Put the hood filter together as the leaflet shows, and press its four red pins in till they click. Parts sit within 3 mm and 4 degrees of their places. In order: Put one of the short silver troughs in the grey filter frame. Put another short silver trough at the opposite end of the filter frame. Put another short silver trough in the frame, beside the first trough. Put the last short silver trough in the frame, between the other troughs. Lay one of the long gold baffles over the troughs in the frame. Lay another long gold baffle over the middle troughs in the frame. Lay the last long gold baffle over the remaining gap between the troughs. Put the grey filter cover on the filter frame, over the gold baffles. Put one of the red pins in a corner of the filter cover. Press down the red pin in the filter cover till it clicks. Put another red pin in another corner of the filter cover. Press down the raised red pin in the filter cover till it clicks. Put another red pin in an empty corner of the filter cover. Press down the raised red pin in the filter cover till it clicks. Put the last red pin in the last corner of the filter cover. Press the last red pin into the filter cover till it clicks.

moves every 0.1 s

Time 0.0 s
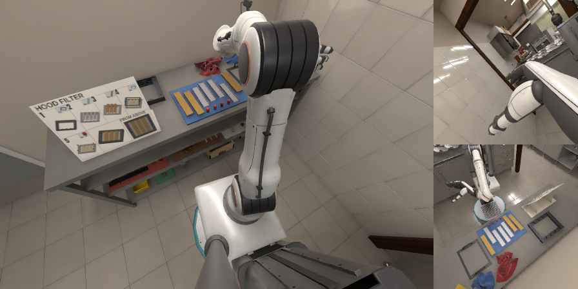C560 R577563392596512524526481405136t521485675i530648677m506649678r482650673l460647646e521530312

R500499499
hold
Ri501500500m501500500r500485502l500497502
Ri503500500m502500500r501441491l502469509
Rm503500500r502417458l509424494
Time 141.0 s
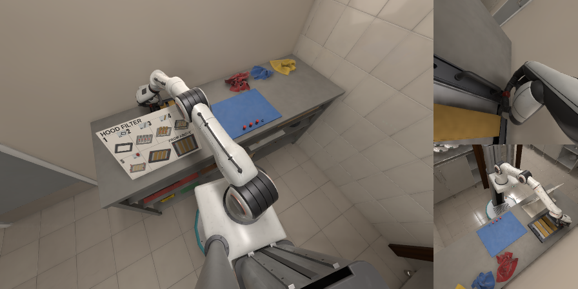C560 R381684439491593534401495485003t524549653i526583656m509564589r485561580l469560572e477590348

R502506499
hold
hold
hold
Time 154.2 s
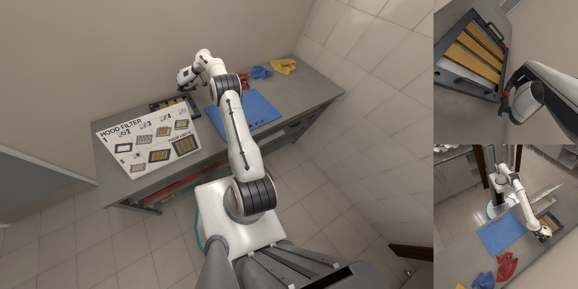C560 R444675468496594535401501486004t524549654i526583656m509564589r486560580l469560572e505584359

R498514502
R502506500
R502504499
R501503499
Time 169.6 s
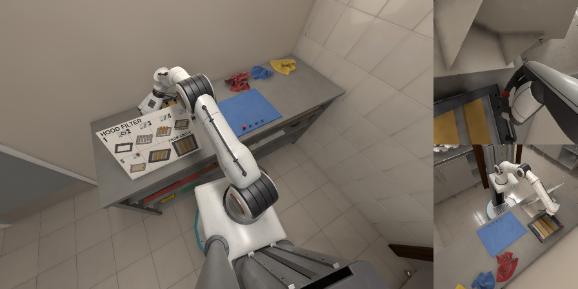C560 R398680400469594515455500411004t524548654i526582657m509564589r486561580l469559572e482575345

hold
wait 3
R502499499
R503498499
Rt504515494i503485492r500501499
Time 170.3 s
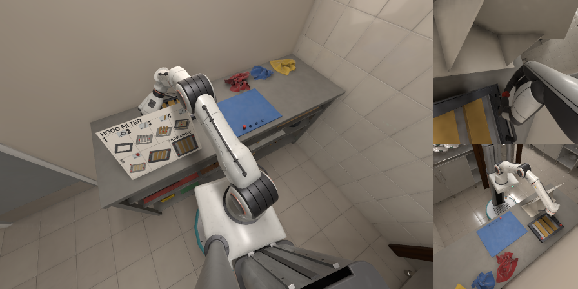C560 R398679400469594515455500411004t524548654i526582657m509564589r486561580l469559572e482574344

hold
hold
R501500500
hold
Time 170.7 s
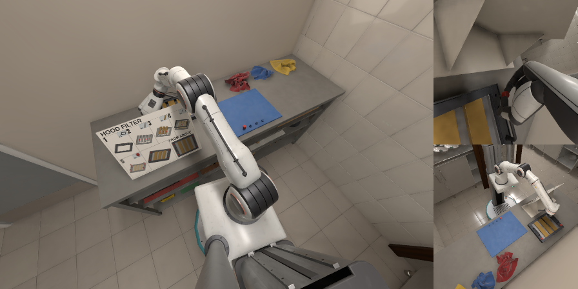C560 R398679400469594515455500411004t526548654i526582657m509564589r486561579l469559572e482574345

hold
hold
R502504498499500500500
R503509498498500500500
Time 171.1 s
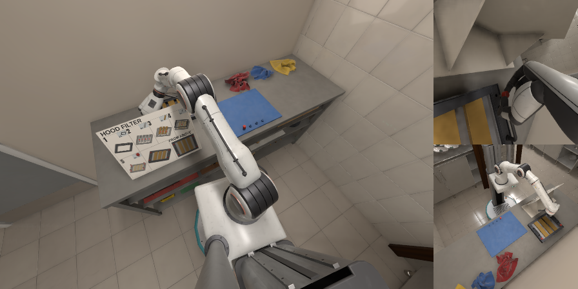C560 R398680400469594515455499411004t526548654i526582657m509564589r486561579l469559572e482575345

R502508499
R501505499
R501504498
R502503499
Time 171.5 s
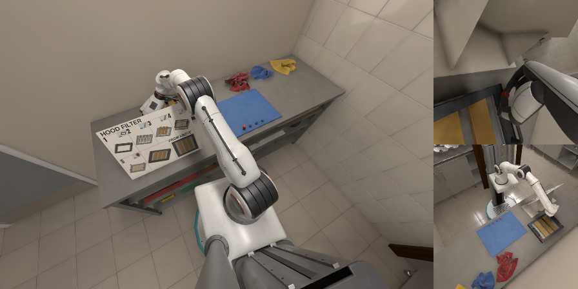C560 R398684400469594514455498411004t526548654i526582657m509564589r486561579l469559572e481577346

R502503500
R502504499
R501505499
R501505499
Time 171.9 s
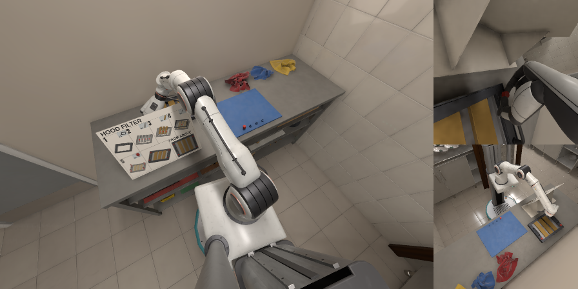C560 R398685400469594514455498411004t526548654i526582656m509564589r486561579l469559572e481578346

hold
hold
Rt501508497i501492496
R501500499t499500500i500499500
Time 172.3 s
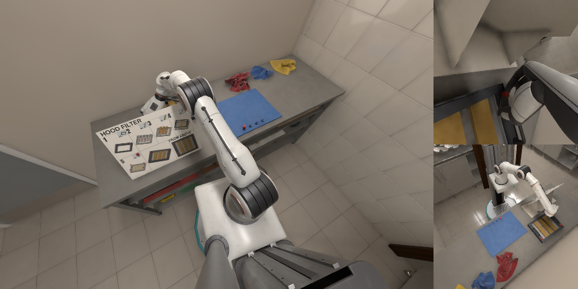C560 R398685400469594514455498411004t526547654i526582656m509564589r486561579l469559572e481578346

R501499499t500499500i500501500
Rt500499500i500502500
Rt501499500i500502500
R501498499t501498500i500503500
R501492499t500495500i499508500m500498506r500498505l501498504
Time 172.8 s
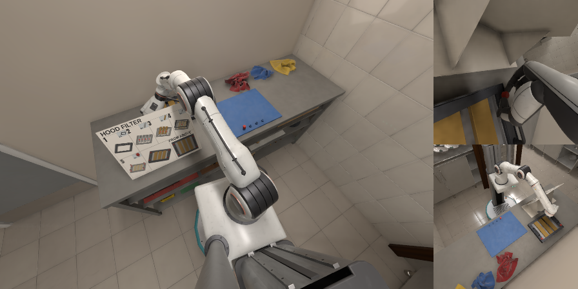C560 R398685400469594514455498411010t526544654i525586656m509564590r486561580l469559572e481578346

R502485500t499495500m500499508l500498504
R503481502t499498500i499504500m500500508r500497509l501497508
R504482505501500501500t499501500m500500508r500499506l500499505
R508490511502500501500m500499507r500500505l501500504
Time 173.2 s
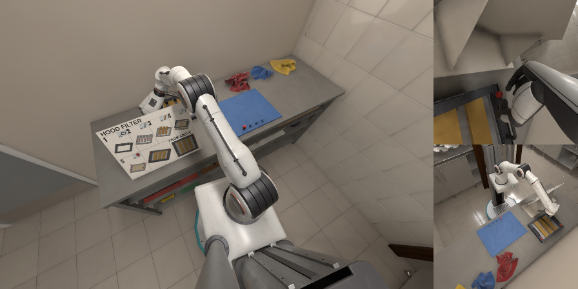C560 R399678402468594515455499411014t525541654i524592656m509563601r486558589l469556580e483575345

R511498514r500500503l501500502
R508507510m499500503r500500503l501500502
R502511503l500500502
R501515499m500500501r500499502l500500502
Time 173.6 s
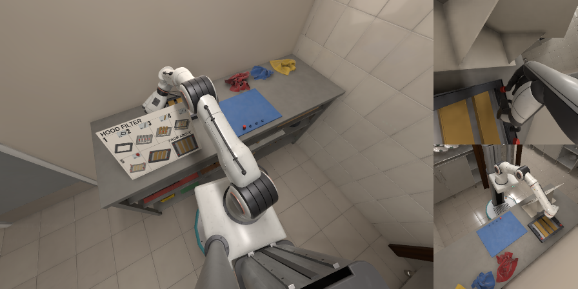C560 R401681405468594515455499411013t525542654i525590655m509562605r486558592l469556583e483578347

R501515499501500501500i500500501
R502519499l501499501
R502521499i499502503
R503519499i499503506
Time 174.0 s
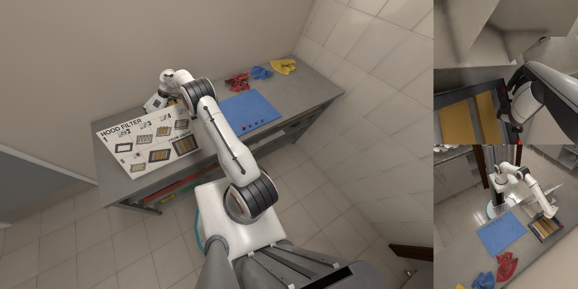C559 R400684406467593515455498411011t525542654i526588651m509562605r486557593l470555584e483580349

R503519499i498504508
Ri498506509
Ri498507510
Ri498509511
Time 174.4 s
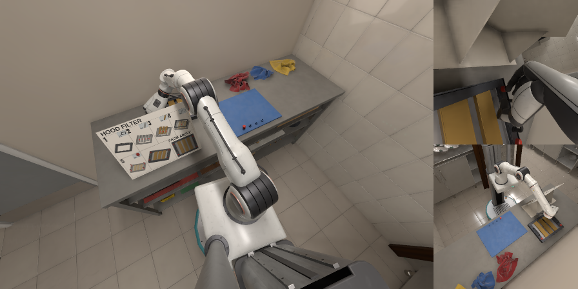C559 R400684406466593515455498411011t525542654i526586652m509562605r486557593l470555584e483581349

Ri497510511
Ri497512511
Ri497513511
Ri497513511
Ri497514511
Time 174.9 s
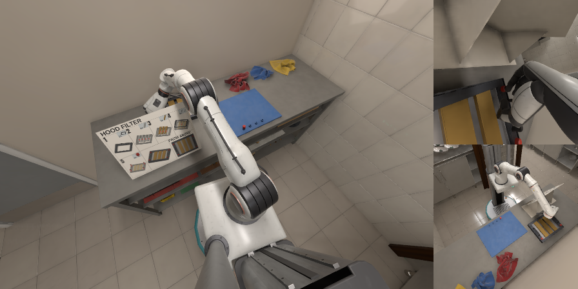C559 R401683406467593515455498411011t524542654i525587653m509562605r486557593l470555584e483580349

R502516498
R502509498i497515511
R501493497
R501476497i497514508
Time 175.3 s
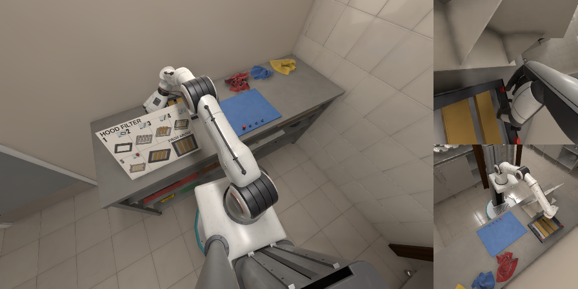C560 R402680405467593514455498411017t525542654i523598663m509562605r486557594l470555584e484578348

R511468502502502500500i498510503
R528467510501505500500i501494495
R543481515500508500500i502490493
R549494517499510500500i502491494
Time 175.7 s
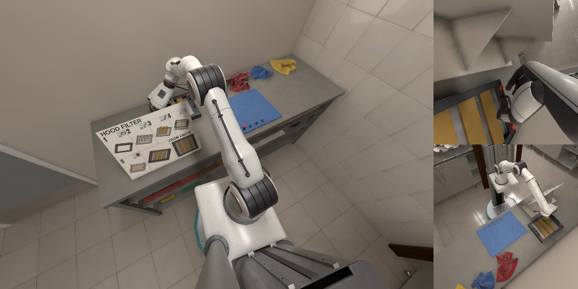C560 R412670410469593518449500414015t524542654i524596659m509562605r486557594l470555584e491567346

R552499516499512500500
R552499514500513499500
R554499510500514499500
R554499505499514499500i500499500
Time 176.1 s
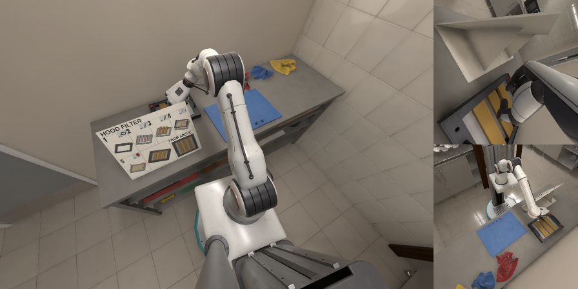C560 R438670417473594523431499428013t524542654i524592657m509562605r486557594l470555584e503558345

R554499501499516499500
R553499496500518499500
R552499492500518499500
R552499489499517499500
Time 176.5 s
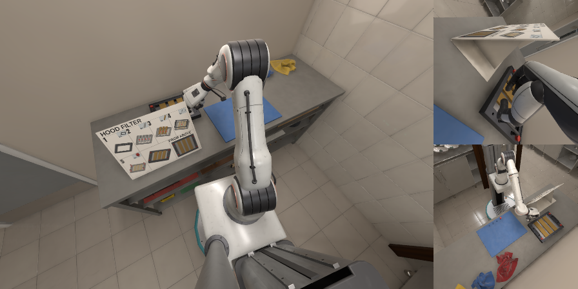C560 R462670416481594529414498449013t524542654i524591657m509562605r486557594l470555584e515548338

R553500488499517499500
R552500488499517499500
R552499488499517499500
R552499487499517498500
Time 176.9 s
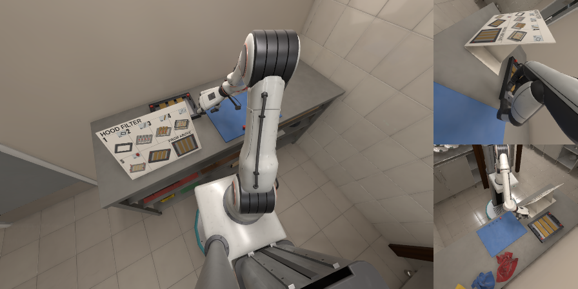C560 R486670411489594532404498474013t524542654i524591657m509562605r486557594l470555584e524539329

R551500487499517498500
R551500486499516499500
R552500486499516499500
R551499486500515498500
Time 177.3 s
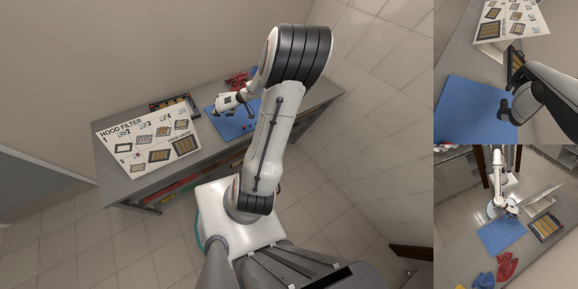C560 R509670406498595532400498499013t524542654i524591657m509562605r486557594l470555584e532534321

R551499485499514498500
R551499485499513499500
R551501486499512499500
R550504486499512498500
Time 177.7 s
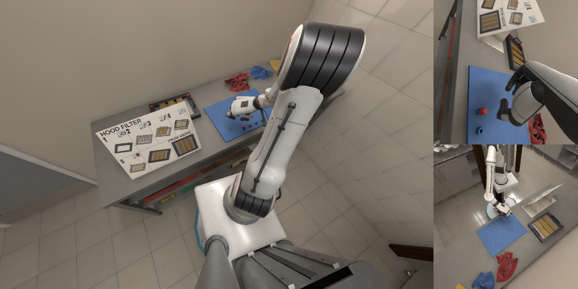C560 R533670399504595531402498519013t524542654i524591657m509562605r486557594l470555584e539531314

R538514490499508498500
R523526494
R511526498
R503516500
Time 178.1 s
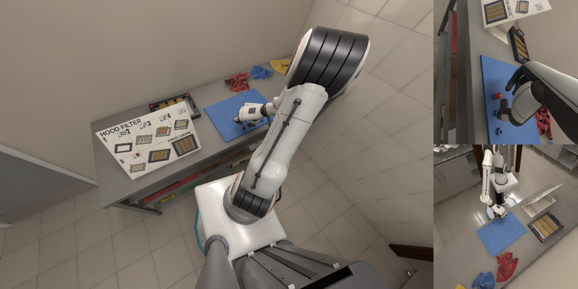C560 R542680397507595530403499523013t524542654i524591657m509562605r486557593l470555584e545535318

R500507500
R499503499
hold
hold
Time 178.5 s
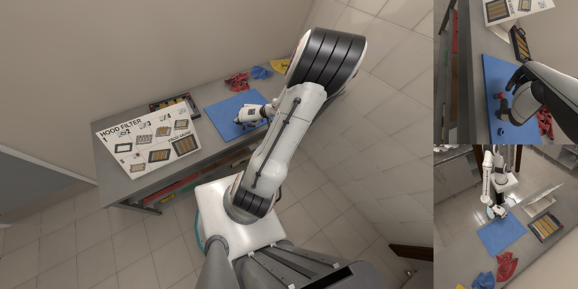C560 R542681397507595530403500523013t524542654i524591657m509562605r486557593l470555584e545535319

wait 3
R499500500
hold
R499500499
hold
hold
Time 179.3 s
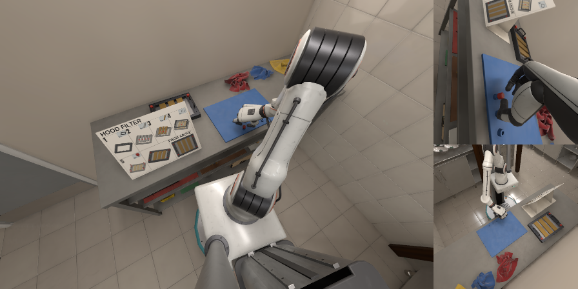C560 R542682397507595530403500523013t524542654i524591657m509562605r486557593l470555584e545535319

R500505500
R500510500501500500500
R499511500
R499508500
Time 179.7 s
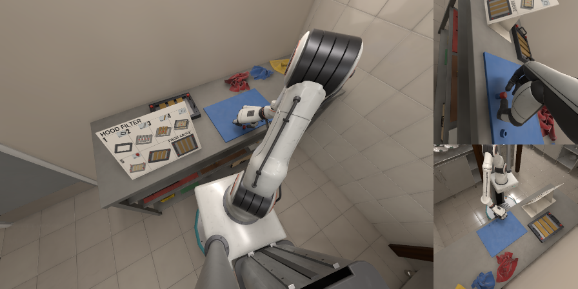C560 R541685397507595531403500523013t524542654i524591657m509562605r486557593l470555584e546537322

R500505500
hold
R500500499
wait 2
Rt500502501i500497500
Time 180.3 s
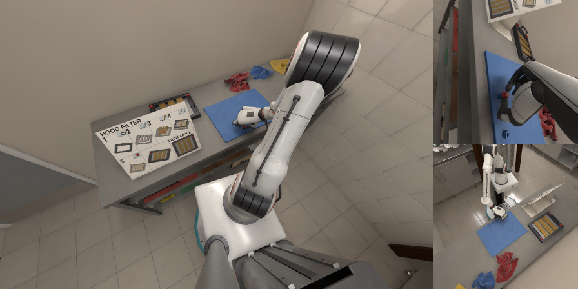C560 R541687397507595531403500523013t524542654i524591657m509562605r486557593l470555584e547538323

Rt500504501i501495500
Rt500504500i501495500
Rt500504500i501494500
Ri500495500
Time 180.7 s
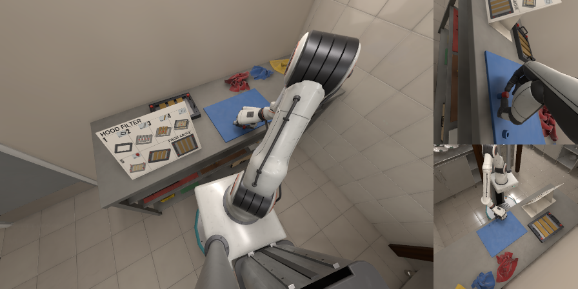C560 R541687397507595531403500523006t524546655i526586657m509562605r486557593l470555584e547538323

Rt500497500i500494500
Rt500501498i500497498
Rt501509496i502492495m500500496r500501497l500501497
Rt502516493i503488492m500499495r500500496l501500496
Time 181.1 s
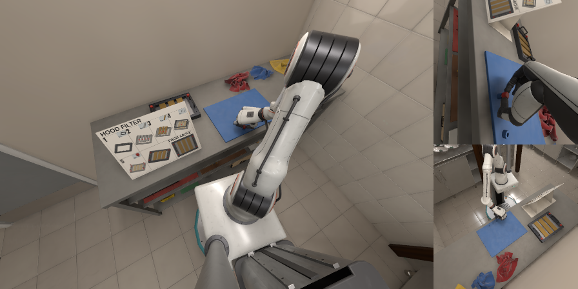C560 R541687397507595531403500523006t524545654i526582657m509562605r486557593l470555584e547538323

Rt502516493i503487493m500500495r500500496l501501496
Rt501516493i502486493m500500495r500500496l501501496
R500493499m500500496r500500496
R500485499t502515494m500500496r499501496l500501497
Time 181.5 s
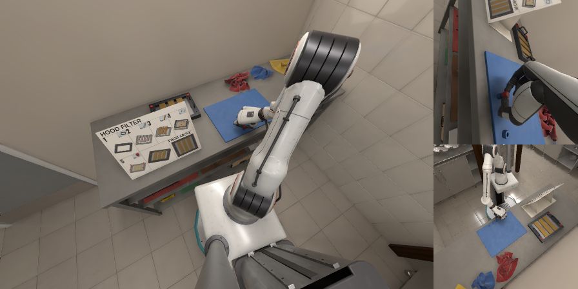C560 R541686397507595531403500523003t524548653i526582656m509562597r486557587l470557578e547537322

R498472500m500500496r499501496l500501497
R494462501m500500496r500501496l500501497
R480464507500498501500m500500496r500501496l500501497
R465475514501496501500
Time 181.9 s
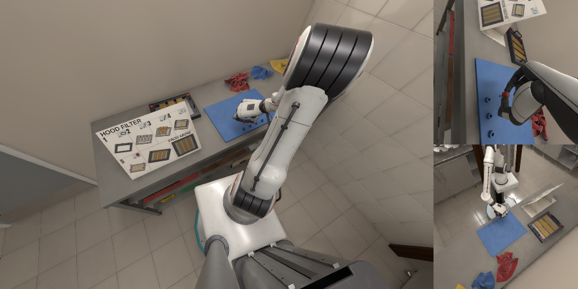C559 R537672399507595532403499522003t524548654i526582656m509562592r486558582l470558574e541532314

R455488519501494501500m500502498r499502498l500501498
R452496520502494502500
R451499520502493503500
R451500520502492504500m500501499r500502499
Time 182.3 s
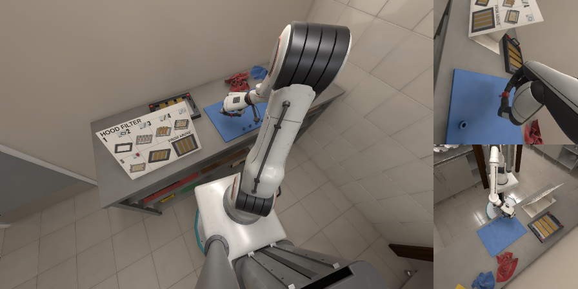C560 R517669408502594533401498513003t524548654i526582656m509564590r485560580l469559572e535532317

R451500520503492504500
R451500520504492503500
R451499520503492503500
R452499520503492504500
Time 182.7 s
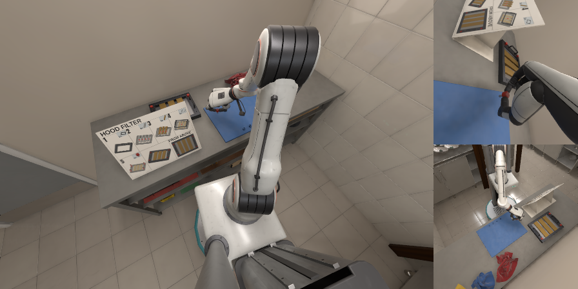C560 R495669417495593536400494501004t524548654i526582656m509564589r486561580l469559572e529536324

R452499521503492504500
R452500520503492504500
R451500520503493503500
R453503519503494503500
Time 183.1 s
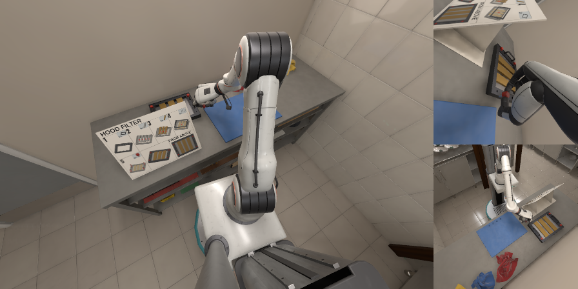C560 R473669426487592538401491490004t524548654i526582656m509564589r486561580l469559572e521542333

R463514515502496503500
R476525510501498502500
R489523505
R497514501
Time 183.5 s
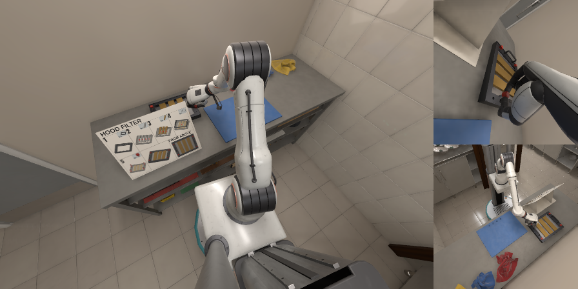C560 R461677430485591538402489486004t524548654i526582656m509564589r486561580l469559572e516550340

R501507500
R501505499
hold
hold
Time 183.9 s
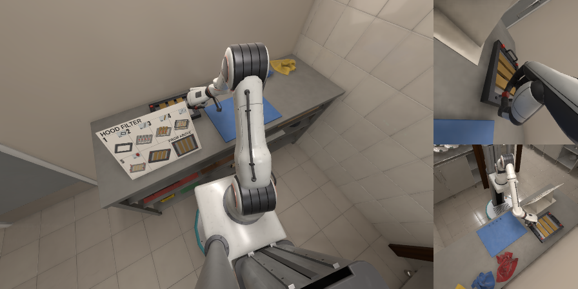C560 R461679431484591538402489486004t524548654i526582656m509564589r486561580l469559572e516551342

R501500499
hold
hold
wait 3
R501498499
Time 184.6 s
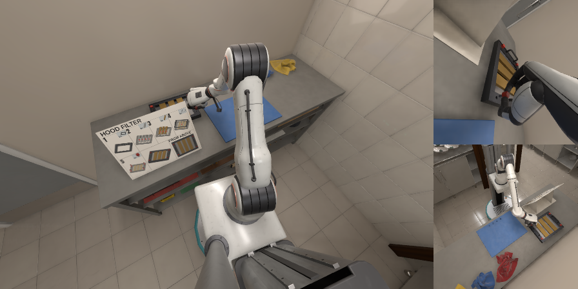C560 R461680431484591539402489486004t524548654i526582656m509564589r486561580l469559572e516551342

hold
hold
hold
R499505502499500498500
R498510505497499497500
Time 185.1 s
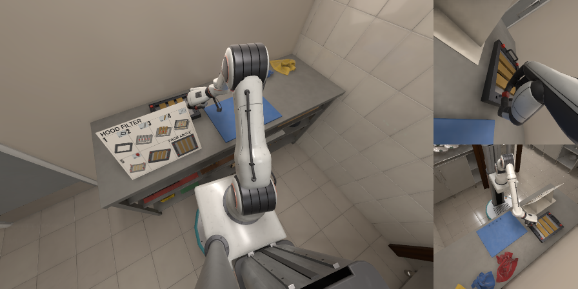C560 R461680431485591538402490486004t524548654i526582656m509564589r486561580l469559572e516552342

R498509503
R500505500499500499500
R501503498
R501505499
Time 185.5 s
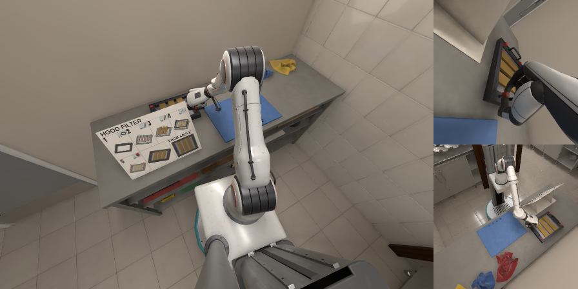C560 R460684432487593535401492485004t524548653i526582656m509564589r486561580l469559572e515554345

R500504500
R500505499
R501506499
R501506499
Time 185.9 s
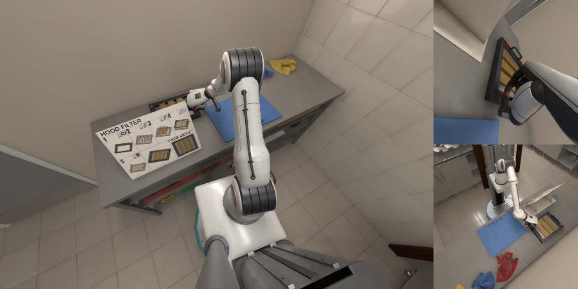C560 R460685432487593535401492485004t524548653i526582656m509564589r486561580l469559572e515555345

hold
hold
R500501499t501507498i501492497
Rt501500500i500499500
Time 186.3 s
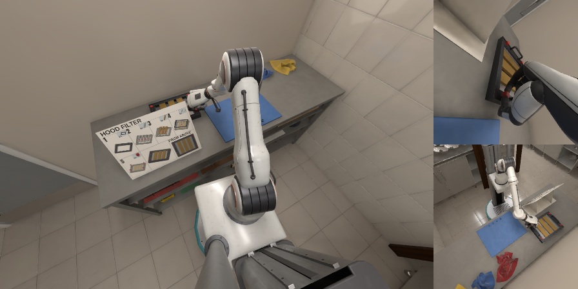C560 R460685432487593536401492485004t524548653i526582656m509564589r486561580l469559572e515555345

R501500500t500499500i500501500
Rt500499500i500501500
Rt500498500i500501499
R501499499t500497500i500502499
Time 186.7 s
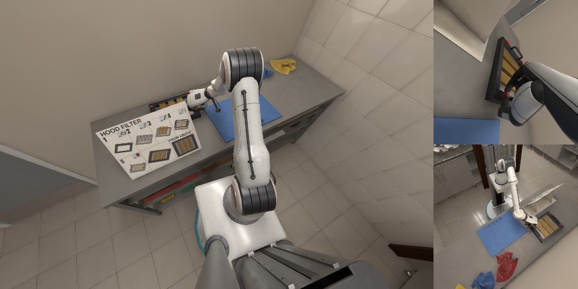C560 R460686432487593535401492485007t524546652i525585656m509564589r486561580l469559572e515555345

R501493499t500494501i499507499m500498506r500497504l501498504
R501485499t500493502i499507500m500497510r500498504l500498504
R503481499500500498500t500497502i499504501m500497511r500497509l501497508
R506482499500500496500t500501501i500500501m500500509r500499506
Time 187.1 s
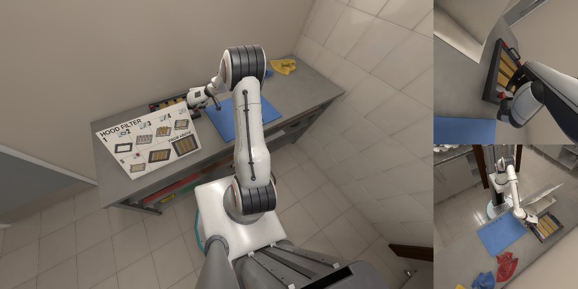C560 R461681432488593536401493485015t524540654i524592656m509561599r486558585l469557577e515552343

R513489500500500495500m500501506l500500504
R518498501499500494500r500500503l500500502
R514507500r500500503l501500503
R505511500m499500501r500500503
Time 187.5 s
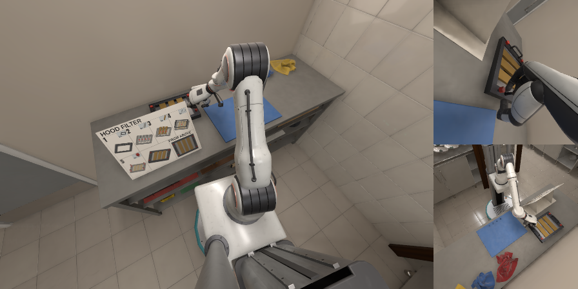C560 R467679432494594535401499485013t524542655i525591657m509562604r486558591l469556582e516551342

R500514499r500500502l501500502
R499516499m500500501r500499502
R500519498i499504503
R501522497500500499500i499505505
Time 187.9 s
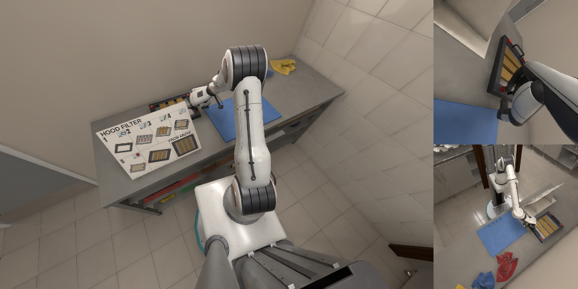C559 R467684433493593535401499485011t524542655i526587652m509561605r486557594l470556584e516554345

R500520498i498506506
R501519498i498508508
R502519498i497509509
Ri497510510
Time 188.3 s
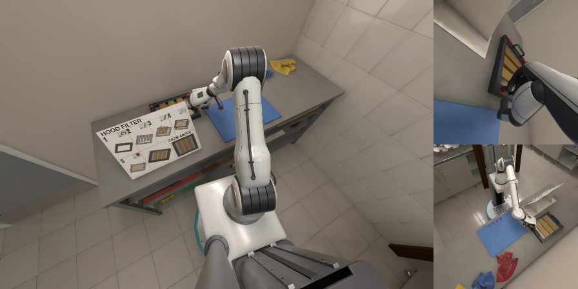C559 R466684434492593535401497485011t524542655i526587651m509562605r486557594l470556584e516554345

Ri497511511
Ri497512512
Rt500497500i496517512
R501515498t499491501i495525512
R501509498t498486507i494534517
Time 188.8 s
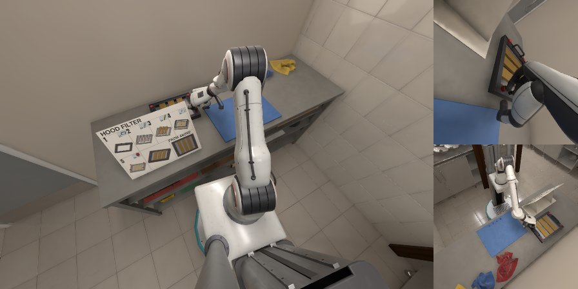C559 R467683433493594535401498485018t524536655i525590653m509562605r486557594l470556584e516554345

R500496498t495486515i494538522
R497483499t496492514i495535520
R497474499t499497508i498526510
R501457498t500498503i501492500
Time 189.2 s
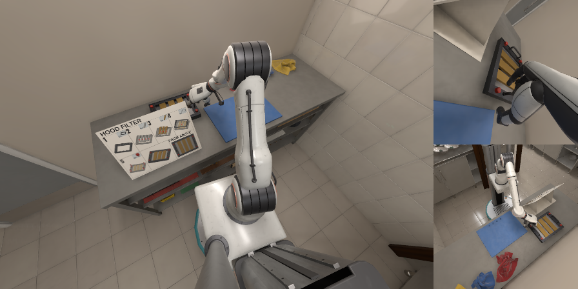C560 R467673432494594535401499485048t520525671i520626675m509562606r486557594l470556584e517549340

R506450493t498497502i502485498
R508454490500500499500t501499500i501487498
R509461489499500499500
R509468490
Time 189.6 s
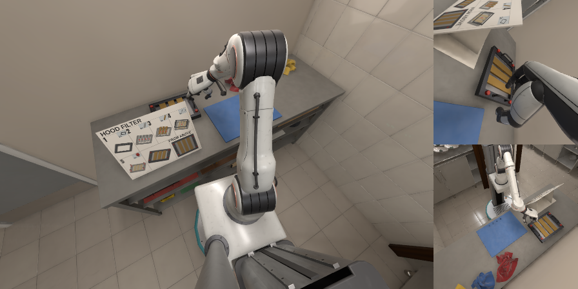C560 R470654429495593535401500485041t521524672i521611673m509562606r486557594l470556584e519540329

R507478493
R505488496499500500500
R502494497t500499500
R501496498
